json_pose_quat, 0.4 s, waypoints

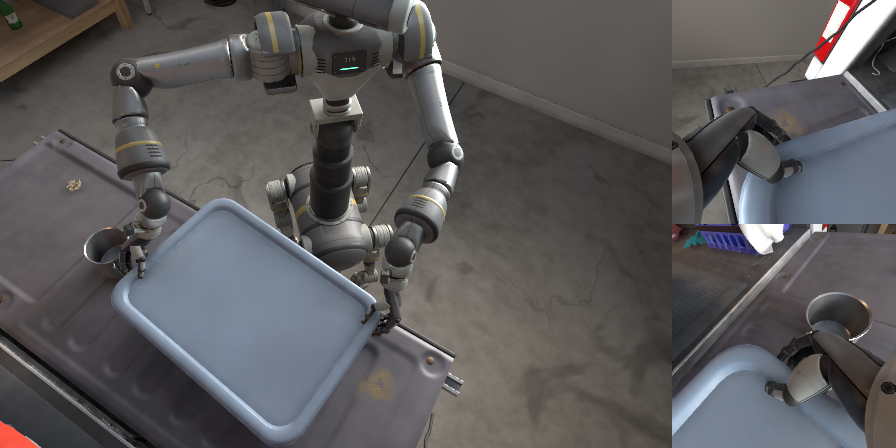R 421 -620 132, 74 -5 -67, -44 -79 -43, 27, tips 18 22 104, 22 65 105, 4 59 105, -9 36 47, -19 36 43. L 692 -74 133, 19 -76 -62, -77 -51 39, 23, tips 15 -19 105, 16 -58 106, 0 -52 106, -11 -46 102, -23 -46 91. Camera 980 -289 1132, -50 17 -85, 25 97 5
{"right": {"position": [0.421, -0.620, 0.132], "rotation": [0.112, -0.861, 0.307, -0.390], "gripper": 0.027, "thumb": [0.018, 0.022, 0.104], "index": [0.022, 0.065, 0.105], "middle": [0.004, 0.059, 0.105], "ring": [-0.009, 0.036, 0.047], "little": [-0.019, 0.036, 0.043]}, "left": {"position": [0.692, -0.074, 0.133], "rotation": [0.346, 0.829, -0.354, 0.260], "gripper": 0.023, "thumb": [0.015, -0.019, 0.105], "index": [0.016, -0.058, 0.106], "middle": [0.000, -0.052, 0.106], "ring": [-0.011, -0.046, 0.102], "little": [-0.023, -0.046, 0.091]}}

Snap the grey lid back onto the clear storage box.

{"right": {"rotation": [0.118, -0.862, 0.304, -0.388], "gripper": 0.029, "thumb": [0.017, 0.021, 0.104], "index": [0.022, 0.067, 0.105], "middle": [0.005, 0.059, 0.105], "little": [-0.018, 0.036, 0.043]}, "left": {"position": [0.692, -0.074, 0.132], "rotation": [0.338, 0.833, -0.357, 0.255], "gripper": 0.024, "thumb": [0.015, -0.018, 0.105], "index": [0.016, -0.059, 0.106], "middle": [0.000, -0.053, 0.106], "ring": [-0.011, -0.047, 0.102], "little": [-0.023, -0.047, 0.091]}}
